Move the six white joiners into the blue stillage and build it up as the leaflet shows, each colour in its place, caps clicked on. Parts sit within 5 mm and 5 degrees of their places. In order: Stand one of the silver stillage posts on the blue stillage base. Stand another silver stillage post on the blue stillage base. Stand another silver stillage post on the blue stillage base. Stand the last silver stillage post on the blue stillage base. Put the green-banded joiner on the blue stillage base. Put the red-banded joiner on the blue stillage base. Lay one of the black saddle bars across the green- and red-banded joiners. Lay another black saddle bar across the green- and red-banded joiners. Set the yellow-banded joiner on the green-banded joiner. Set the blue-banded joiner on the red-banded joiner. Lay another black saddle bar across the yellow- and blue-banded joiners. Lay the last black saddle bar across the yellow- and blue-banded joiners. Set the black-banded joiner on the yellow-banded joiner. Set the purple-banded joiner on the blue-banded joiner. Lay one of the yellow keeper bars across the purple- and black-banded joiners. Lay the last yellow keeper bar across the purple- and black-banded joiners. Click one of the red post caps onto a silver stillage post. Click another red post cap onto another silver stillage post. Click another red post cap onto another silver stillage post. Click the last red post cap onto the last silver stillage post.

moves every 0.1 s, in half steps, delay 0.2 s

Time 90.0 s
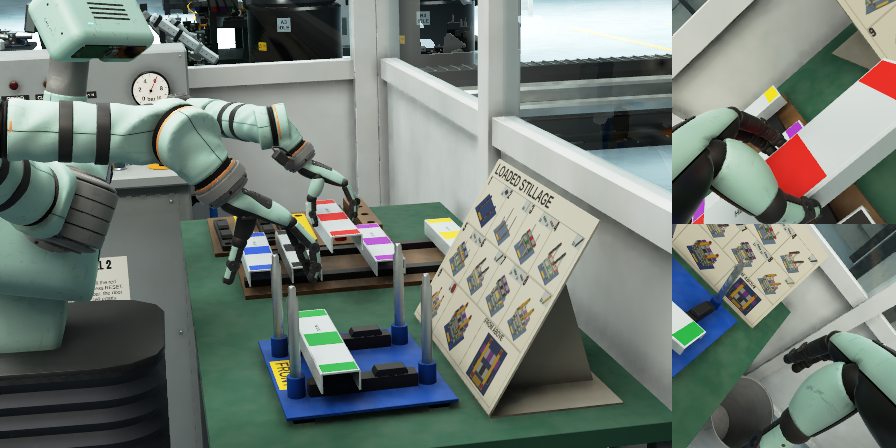C515 R476596573499600500599501515081t513490603i518589604m503590605e381547555 L493624741503599487402500482050t513493605i517429605m503429605e418584801

L493468399
L493468399
L493466399498500500500t500481497
L493466399
L493468399
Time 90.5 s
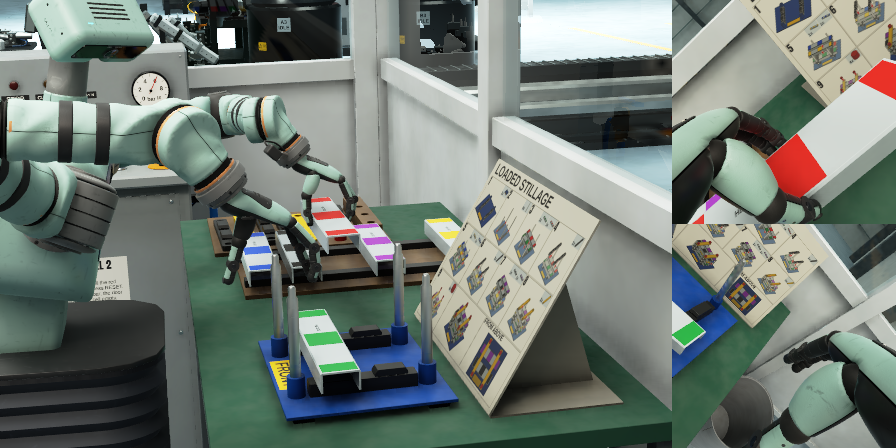C515 R476596573499600500599501515081t513490603i518589604m503590605e381547555 L492616713502599487402500482050t513493605i517429605m503429605e440582787

L495472399
L499480400
L505490398
L511500401498500500500e537502398
L519512403
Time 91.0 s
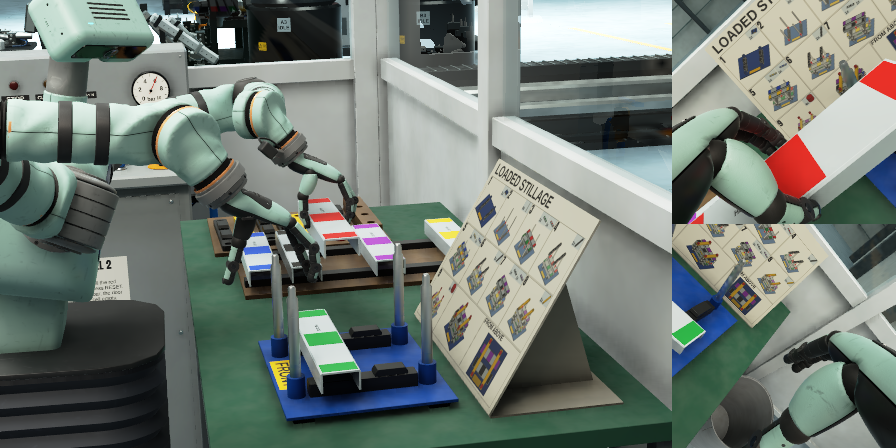C515 R476596572499600500599500515081t513490603i518589604m503590605e381547555 L492611681502599487402500482050t512493604i517429605m503429605e459572758

L527524408
L532536414498498498500
L536544418
L538548423
L537550429
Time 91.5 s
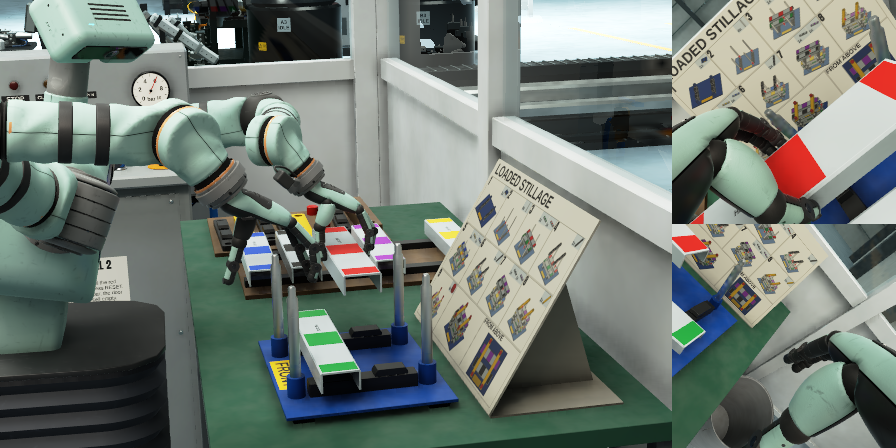C515 R476596572499600500599500515081t513490603i518589604m503590605e381548555 L501619655502599487402499481050t512493604i517429605m503429605e465578731

L535550436
L526550452
L514552473
L507540488
L502516500
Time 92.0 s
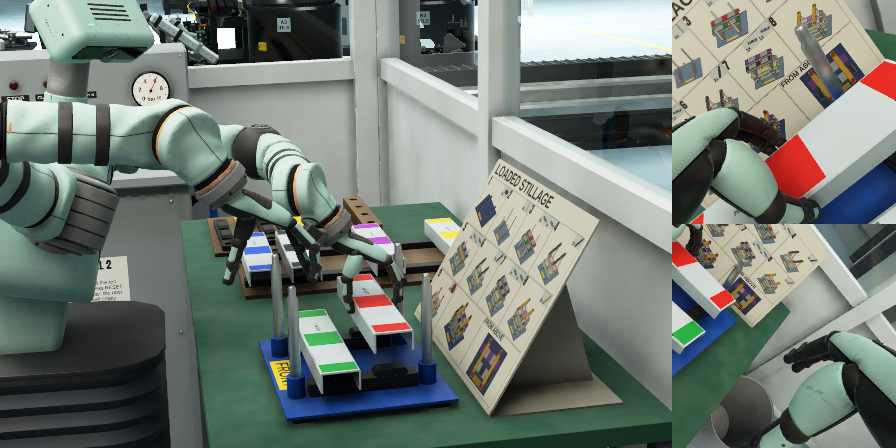C515 R476596572499600501599500515081t513490603i518589604m503590605e381548555 L509634639502599487402499481050t512493604i517429605m503429605e463588713

hold
hold
hold
hold
hold
L498496504
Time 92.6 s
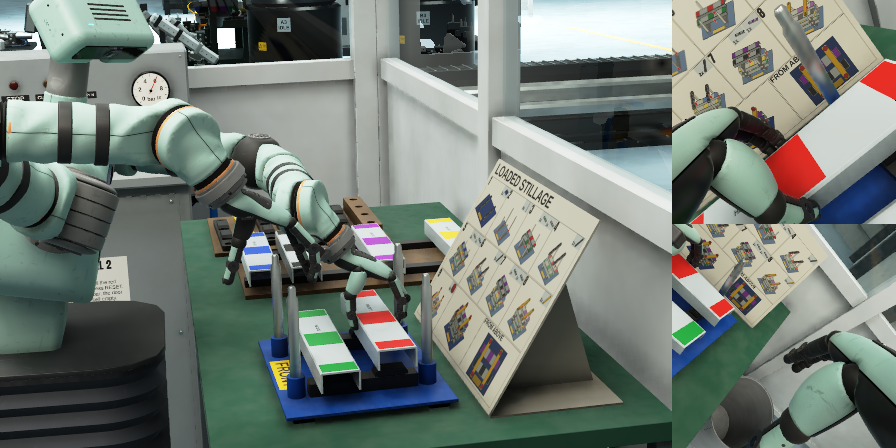C515 R476596572499600501599500515081t513490603i518589604m503590605e381548555 L509637639503599486402500481050t512493604i517429605m503429605e463590713

L498494506
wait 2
L498496502
L498498502
L498510502500500504500
L498522500
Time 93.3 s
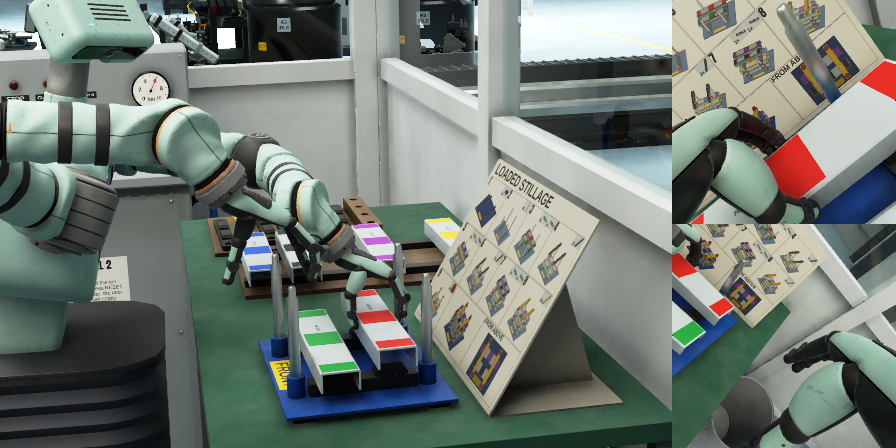C515 R476596572499600501599500515081t513490603i518589604m503590605e381548555 L509637639503599486402500481050t512493604i517429605m503429605e463590713

L498526500500500502500
L496520502
L496508502
hold
hold
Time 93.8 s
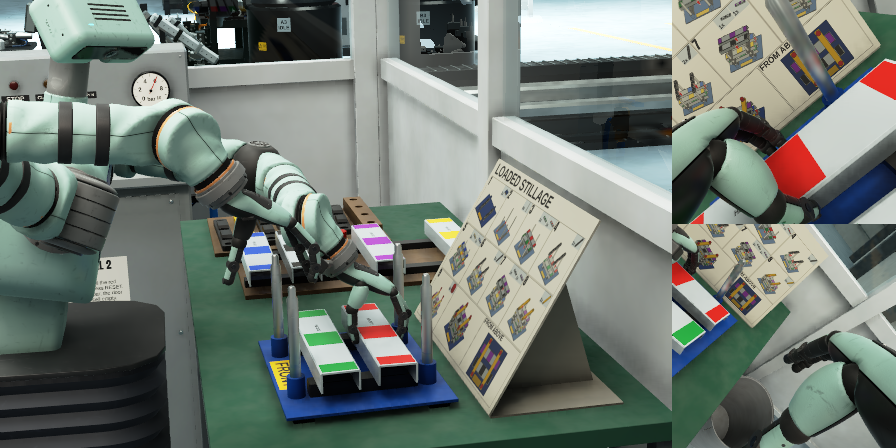C515 R476596572499600501599500515081t513490603i518589604m503590605e381548555 L509643639500599486402498481050t512493604i517429605m503429605e462593712

hold
Lt500490500i500506500m500503500
Lt501500500i500500501m500501500
L498496502t500501500i500499500m500499500
Lt500501500i500498500m500498500
Lt500501500m500498500
L498492502t500502500i500497500m500497500
L498464502t500505500i500496500m500496500
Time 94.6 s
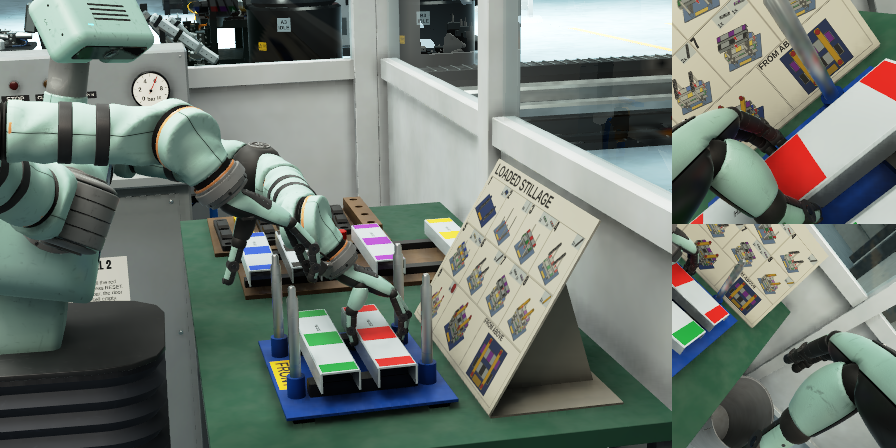C515 R476596572499600501599500515081t513490603i518589604m503590605e381548555 L509643639500599486402498481055t512495604i517427605m503427605e462594712

L496432504t500504500
L493410512t500502500
L492400523
L485408545502500502500
L477422567504500502500
